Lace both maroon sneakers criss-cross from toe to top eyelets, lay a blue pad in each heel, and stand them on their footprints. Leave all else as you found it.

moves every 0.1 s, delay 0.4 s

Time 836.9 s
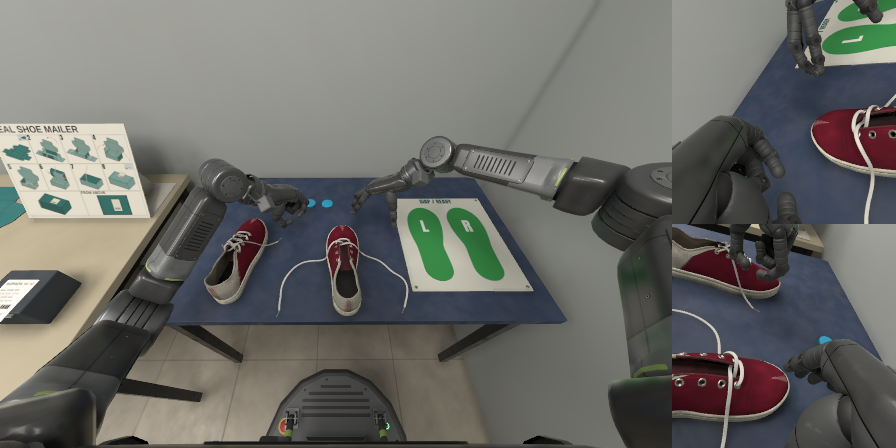C549 R527615355488596476411500546096t515488623i521604625m504606625r487607622l472601604e605552300 L474615349514599497438507422006t517468606i518438608m506457574r490460566l478461559e411607279 E500546

L497503484500481497500
L497502484501481496500
L497502484501481496500
L496502485500481497500
L496502485500480497500
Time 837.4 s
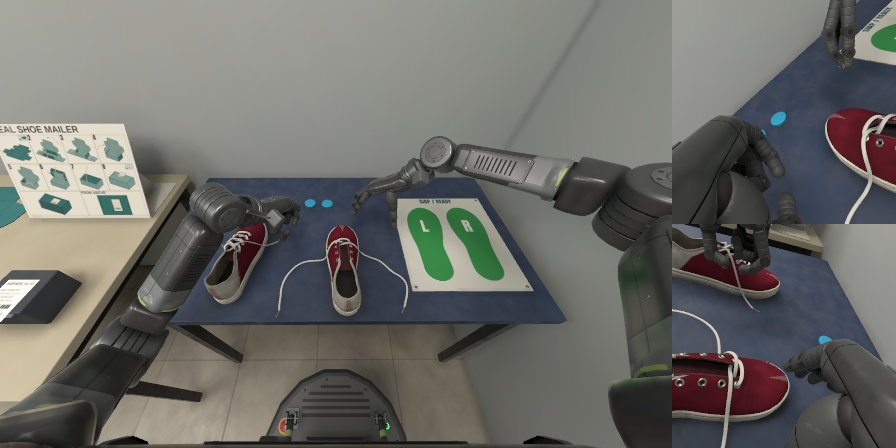C549 R527615355488596476411500546096t515488623i521604625m504606625r487607622l472601604e605552300 L472617342521598504468510406006t517468606i518438608m506457574r490460566l478461559e409614270 E500546

L497502485500481496500
L497502484500481496500
L497502484500481496500
L497502484501480497500
L497502485501480497500
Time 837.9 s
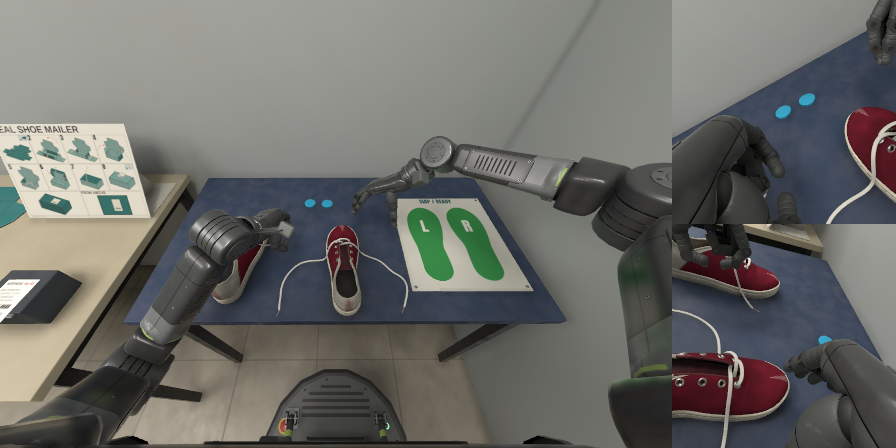C549 R527615355488596476411500546096t515488623i521604625m504606625r487607622l472601604e605552300 L471618335524596513502512401006t517468606i518438608m506457574r490460566l478461559e412621261 E500546

L497502485500481496500
L497502485500481496500
L497502484500481496500
L497502484500481497500
L497502484500481497500
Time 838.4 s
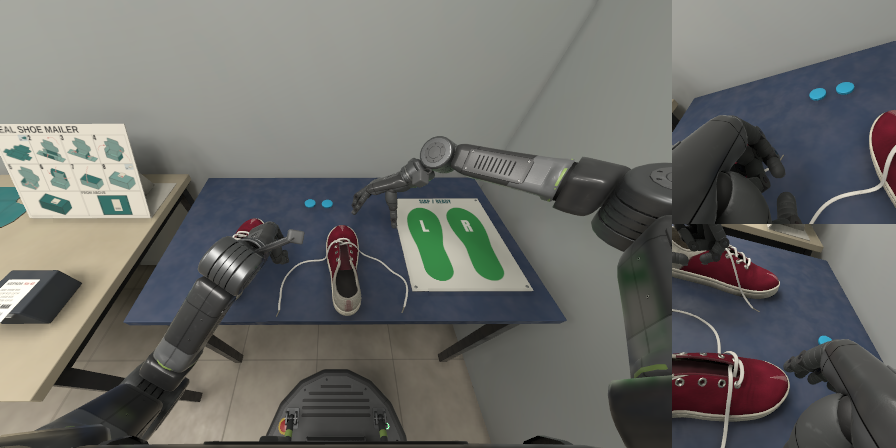C549 R527615355488596476411500546096t515488623i521604625m504606625r487607622l472601604e604552300 L469619328525594522536512408006t517468606i518438608m506457574r490460566l478461559e420627254 E500546

L497502485500480497500
L497502485500480496500
L497503484501481496500
L497504484501481496500
L497506483500481496500e527506479
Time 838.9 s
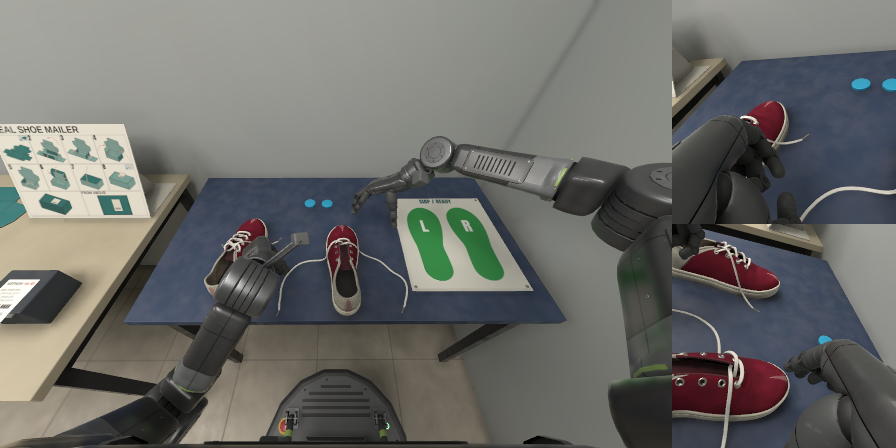C549 R527615355488596476411500546096t515488623i521604625m504606625r487607622l472601604e604552300 L468621321523593530565509424006t517468606i518438608m506457574r490460566l478461559e429631249 E500546

L496508483500480496500e532505473
L496514481500481497500e526504468
L495522479500481497500e514503465
L495534477500486497500e499501459
L495543478500492498500e485498455
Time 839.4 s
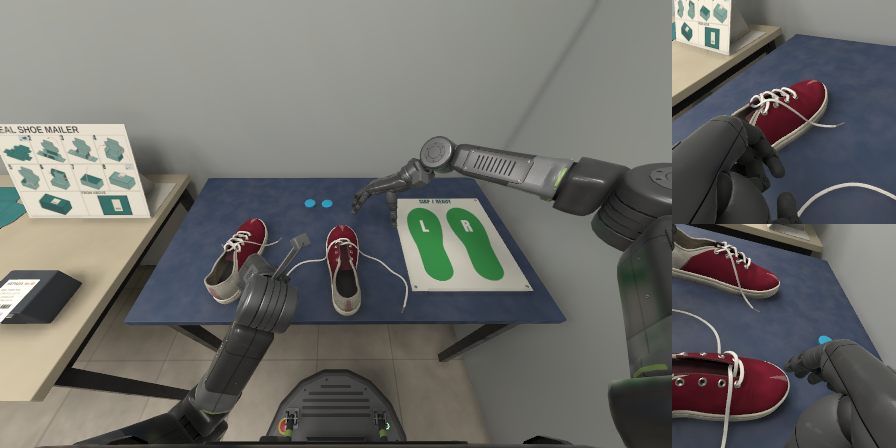C549 R527615355488596476411500546096t515488623i521604625m504606625r487607622l472601604e604552300 L466623314518591538587504450006t517468606i518438608m506457574r490460566l478461559e439635242 E500546

L495544482
L496536486
L497523491
L498510496
L499502499
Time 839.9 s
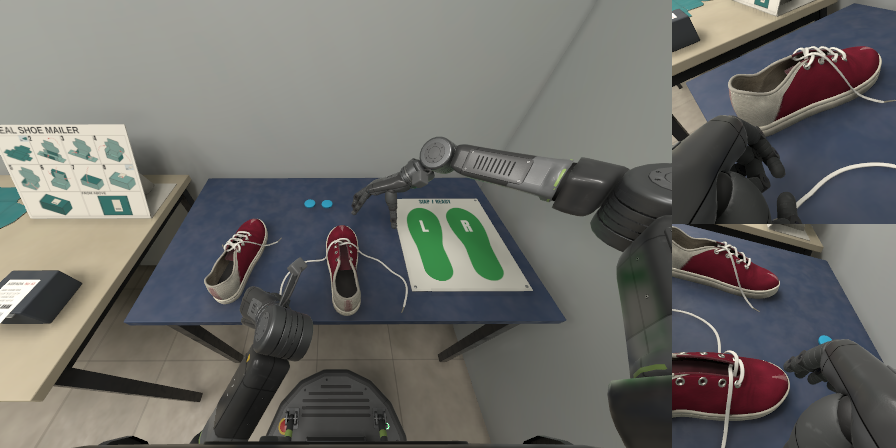C549 R527615355488596476411500546096t515488623i521604625m504606625r487607622l472601604e604552300 L464639304512590542596500472006t517468606i518438608m506457574r490460566l478461559e444636223 E500546

hold
R499499500
hold
hold
R499499500 L499499501
R499499501
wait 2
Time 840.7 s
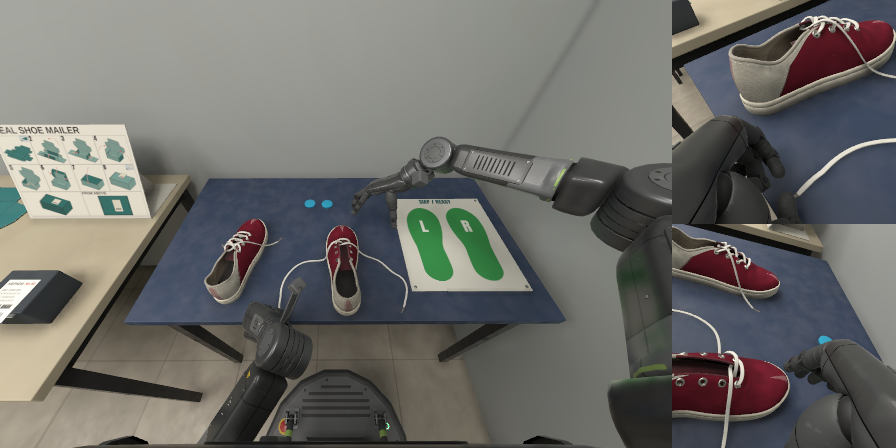C549 R527615355488596476411500546096t515488623i521604625m504606625r487607622l472601604e604552301 L463647301512590542596500472006t517468606i518438608m506457574r490460566l478461559e439634214 E500546

hold
L501509500
L502518500
L501518499
L500512499
Le496500500
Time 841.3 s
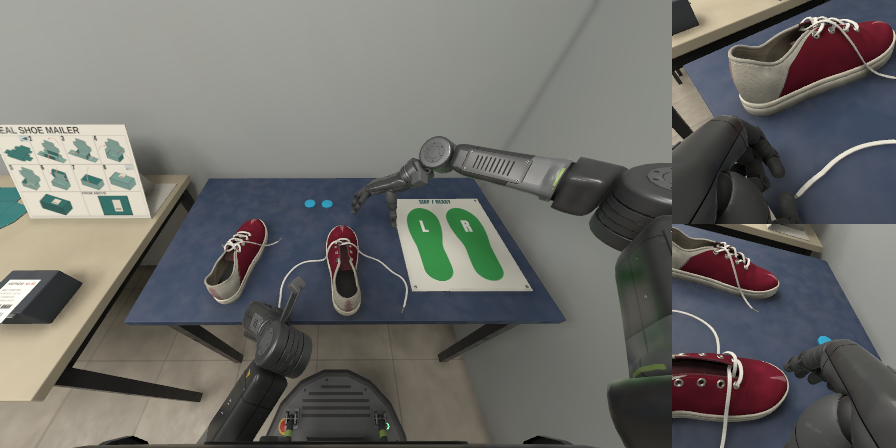C549 R527615355488596476411500546096t515488623i521604625m504606625r487607622l472601604e604552301 L463647301512590542596500472006t517468606i518438608m506457574r490460566l478461559e439634215 E500546

hold
L499501500500500500500t500500501
Lt500498501i500502501
Lt500496501i501504501
Lt500496500i501505500
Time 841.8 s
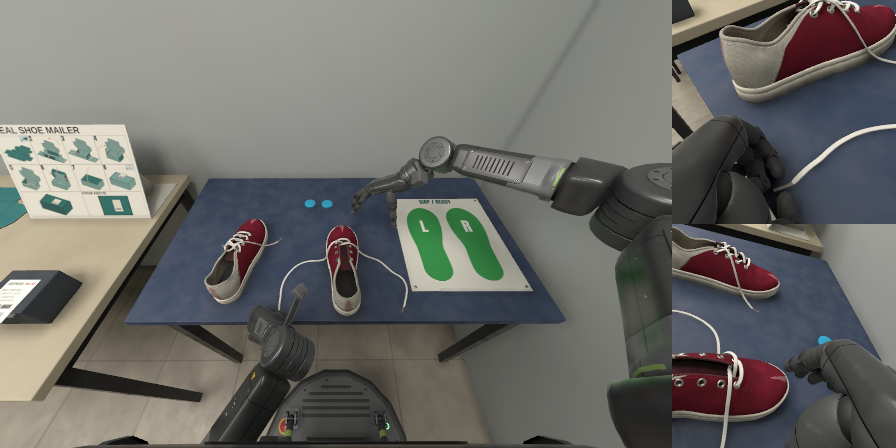C549 R527615355488596476411500546096t515488623i521604625m504606625r487607622l472601604e604553301 L464653301512590542596500472006t517468606i518438607m506457574r490460566l478461559e438634213 E500546

L500501500i500505500
Lt499498500i500505500
Li500505500
Lt499498500i500504500
Lt499498500i500503500
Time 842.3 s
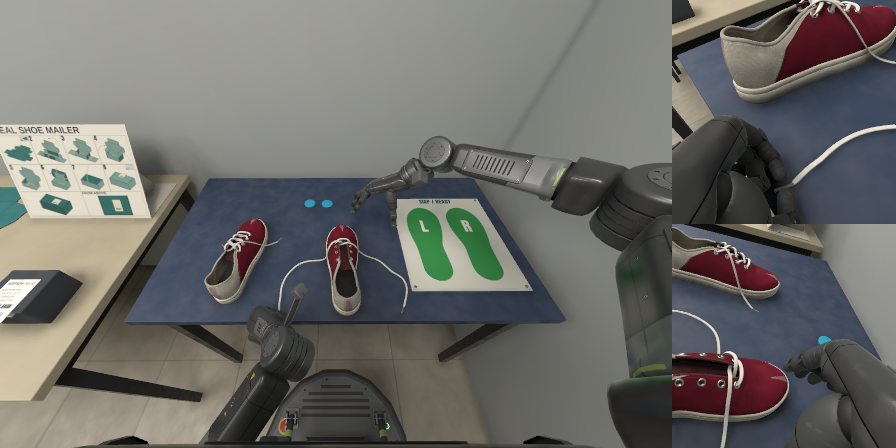C549 R527615355488596476411500546096t515488623i521604625m504606625r487607622l472601604e604552301 L464653301512590542596500472000t518465606i519442608m506457574r490460566l478461559e438634213 E500546

Lt500497501i501504500
Lt500496500i501504499
Li501505499
Lt500499499i500502499
Lt499497498i500504497m500500498r500499499l500500499
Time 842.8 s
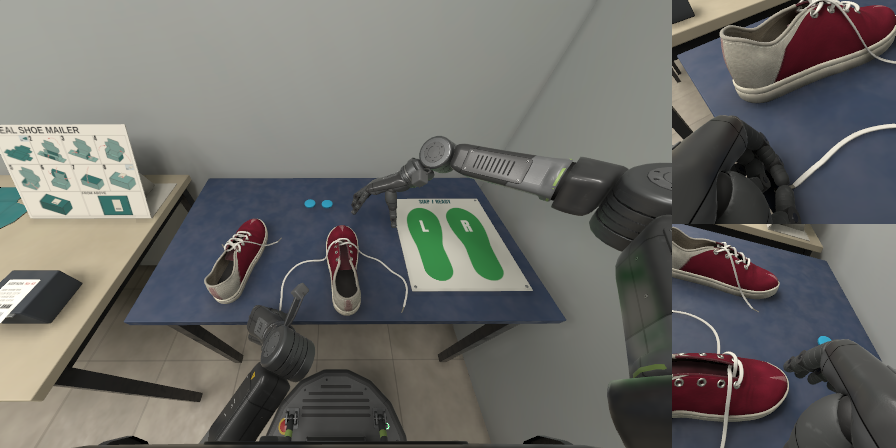C549 R527615355488596476411500546096t515488623i521604625m504606625r487607622l472601604e604552301 L464653301512590542596500472000t518462606i519448608m506457574r490460566l478461559e438634213 E500546

Lt500496498i501505497m500500497r500500497l501500497
Lm500500497
Lm500500497r500500497
Lm500500497r500500497l501500498
Lm500500497l500500498
Lm500500497r500500497l500500498
Lm500500497l500499498
R499500500499500501500 L500494501500501501500m500500497r500499498
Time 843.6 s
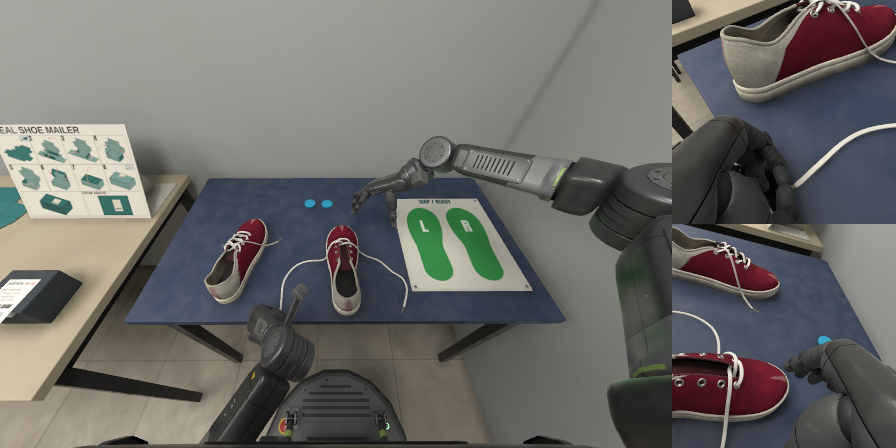C549 R527615355488596476411500546096t515488623i521604625m504606625r487607622l472601604e604552301 L464653301512590542596500472000t519462606i520449608m506456570r490460562l479461556e438634213 E500546

R500500501497499502500 L500481502499502502500m500499498
R500500502 L502473504499506504500i499504497r500499499l500499499
L503476506497511508500t499497499i499503498r499498500l500499500
L504483507496515511500i500503498m500500502r499499501l500500501e492502522
L505487507495516512500e490501523
L505489507495516512500r500500501e491500522
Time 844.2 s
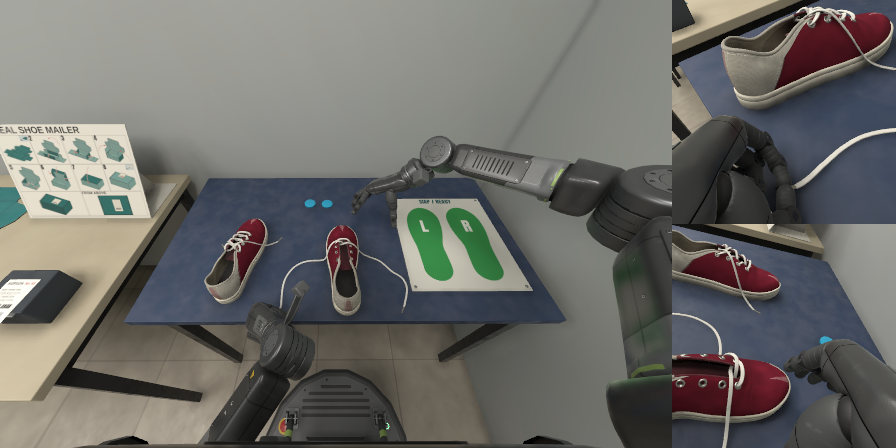C549 R527615355486595473411500545096t515488623i521604625m504606625r487607622l472601604e604553301 L464649302511590541595502470000t519462607i520449608m506456565r490460559l479460553e439634214 E500546

L505490508495517512500m500500501r500500501e492500521
L505491508496517511500m500500501l501500501e492500520
L505491508496517511500e492500520
L505491507496516512500e497500515
L505490507495516512500e504500509
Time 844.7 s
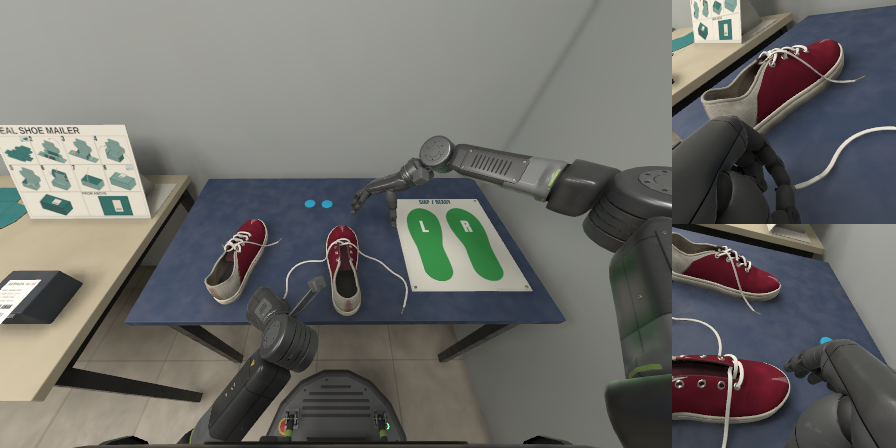C549 R527616356486595473411500545096t515488623i521604625m504606625r487607622l472601604e603554301 L466642305503595532583515446000t518462607i519449608m506456567r490459560l478460554e436635224 E500546

L506490507495517511500e503499510
L506490507496517511500
L505490507496517512500
L505491507496516512500e501499513
L505490507495516512500e505500509
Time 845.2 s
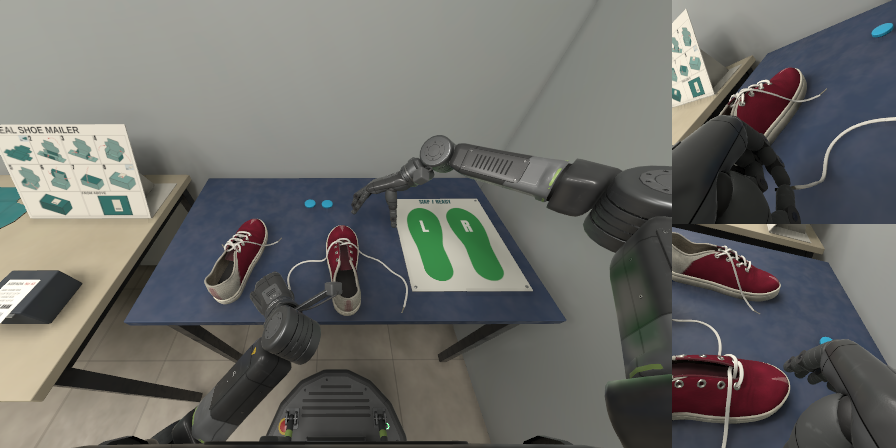C549 R527616356486595473411500545096t515488623i521604625m504606625r487607622l472601604e603554301 L469637308492597524560524424000t518462607i519449609m506456567r490459560l479460555e434635232 E500546

L505490507495516511500e503499512
L505490507496517511500
L505491506496517512500
L505491506496517512500
L505491506495516511500e494494524
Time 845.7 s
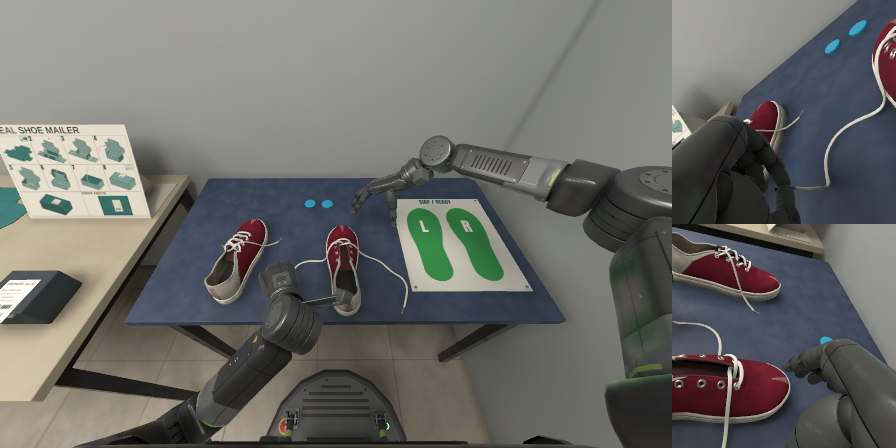C549 R527616356486595473411500545096t515488623i521604625m504606625r487607622l472601604e603554301 L471633312479596521530526408000t518462607i519448609m506456567r490459560l479460555e434634239 E500546

L506491507495516511500e491491528
L506491507496516511500e492491527
L506491508496517512500
L507491508495517512500
L508491510495516512500
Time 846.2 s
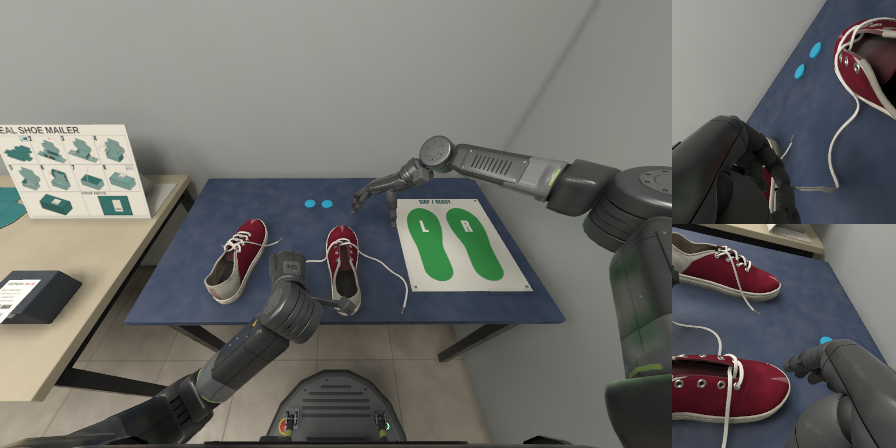C549 R527616356486595473411500545096t515488623i521604625m504606625r487607622l472601604e603554301 L473628316466592521498521402000t518462607i519448609m506456567r490459560l479460555e432632249 E500546

L509492512495516511500
L513493519496515510500
L519495528496514509500
L525498538497510507500
L529502544499505503500
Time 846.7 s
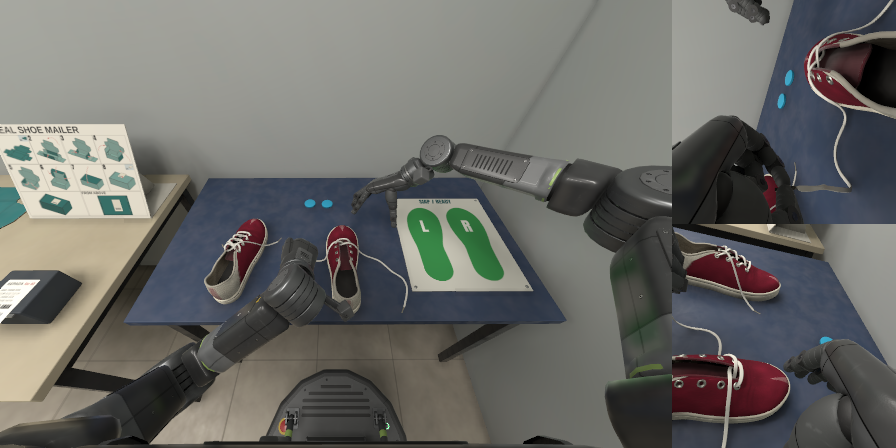C549 R527615356486595473411500545096t515488623i521604625m504606625r487607622l472601604e603554301 L476624321453585525467509406000t518462607i519448609m506456567r490459560l479460555e430627261 E500546

L527503541
L521503533t500497498
L513501521i501504497r500500499l500500499
L505500509t500496498m500500499
Lr500500498
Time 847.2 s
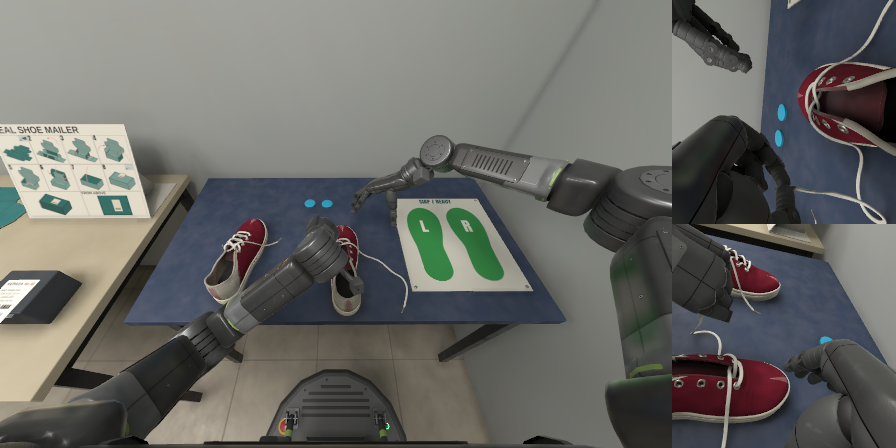C549 R527616356486595473411500545096t515488623i521604625m504606625r487607622l472601604e603554301 L487623338448580529451499413000t518462607i519448609m506456567r490459560l479460555e437622274 E500546

Lt500497499i501503498r500500499
Lr500500501
Lm500500501
Ll500500501
hold
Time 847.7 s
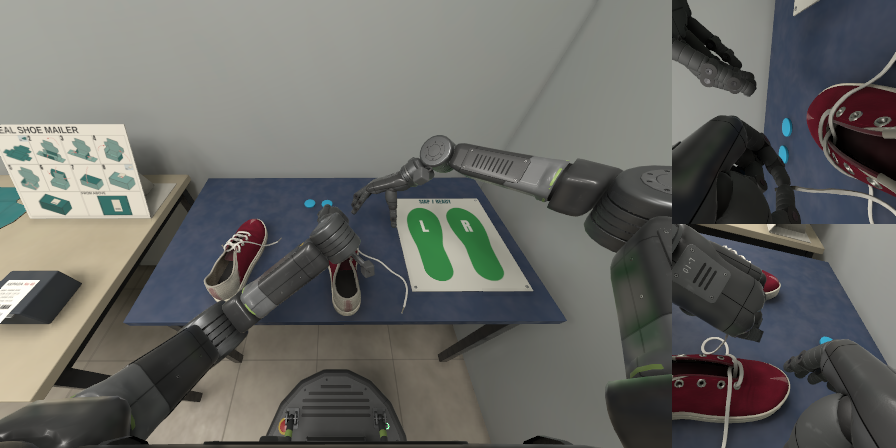C549 R527615355486595473411500545096t515488623i521604625m504606625r487607622l472601604e603554301 L492624346448581529451500413000t518462606i519449608m506456567r490459559l478460554e443619279 E500546

hold
Ll501500500
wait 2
L494497497500497498500
L488494495499494494500
L480491493499489491500e492502495
L476490492498487489500
L473489492498485487500
L472489492498485487500
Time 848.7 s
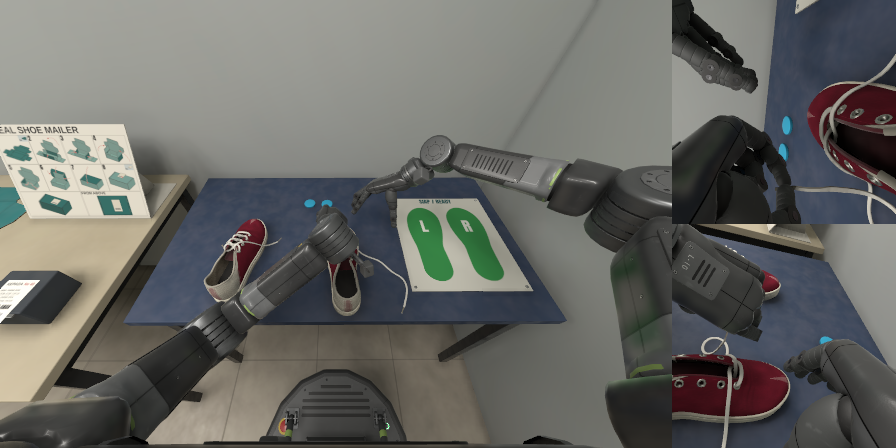C549 R527615355486595473411500545096t515488623i521604625m504606625r487607622l472601604e603554301 L491624345449582528453501412000t518461607i520448608m506456568r490459560l479460555e443619278 E500546

L472488491498484487500
L473488491498485487500
L472488491499484487500
L472489491499485487500
L472489491498485487500e494502497
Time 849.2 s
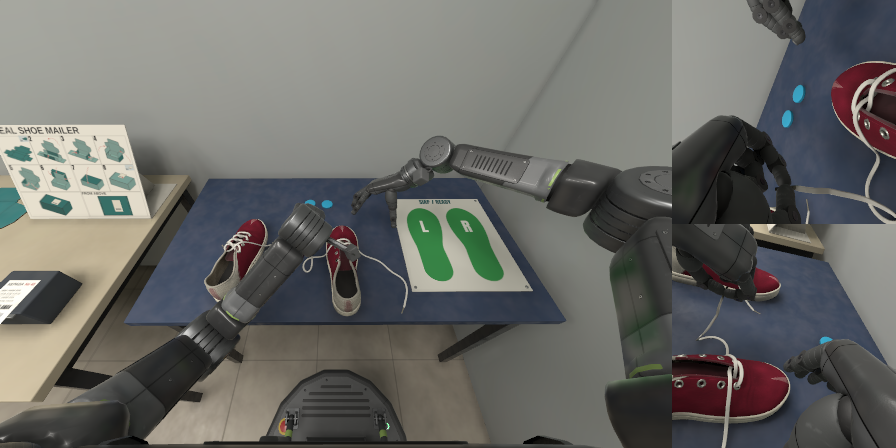C549 R527616356486595473411500545096t515488623i521604625m504606625r487607622l472601604e603554301 L479619341463591515475506403000t518461607i520448608m506456568r490459560l479460555e439622275 E500546

L472489491498485488500
L472488492498485487500e523508491
L470491493498486487500e547511483
L466504500497492489500e521509485
L462516507498498492500e477505488
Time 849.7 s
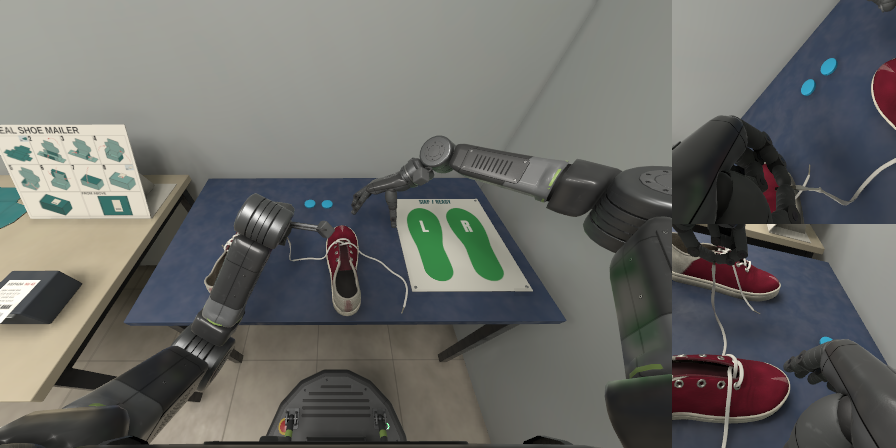C549 R527616356486595473411500545096t515488623i521604625m504606625r487607622l472601604e603554301 L466614336482598505503506400000t518461607i520448608m506456568r490459560l479460555e437624271 E500546

L467526507499497495500e455505484
L477527499500492498500e460504479
L491521489500486500500e471503480
L499513483500482500500e481501486
L503509481500480500500e494503489
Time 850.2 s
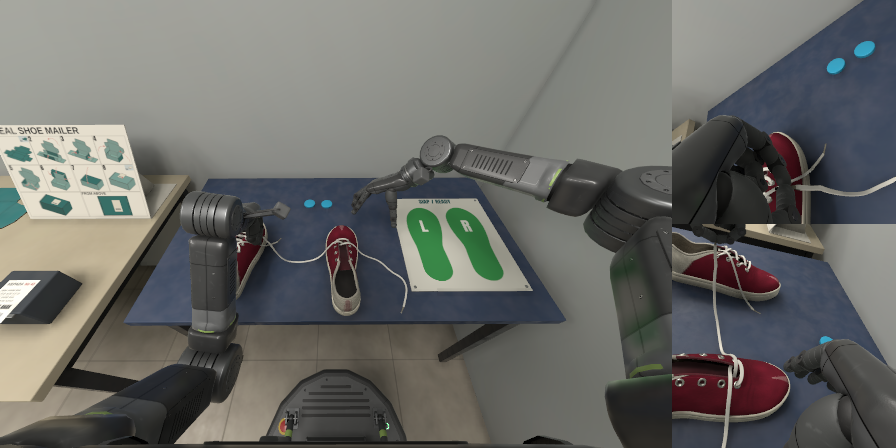C549 R527616356486595473411500545096t515488623i521604625m504606625r487607622l472601604e603554301 L451616336501600500518500402000t518461607i520448608m506456568r490459560l479460555e442627266 E500546

L502508482500480500500e506505490
L502509481500479500500
L503508481500479500500e524509487
L504509480500480500500e538511482
L507510479500480500500e544510478
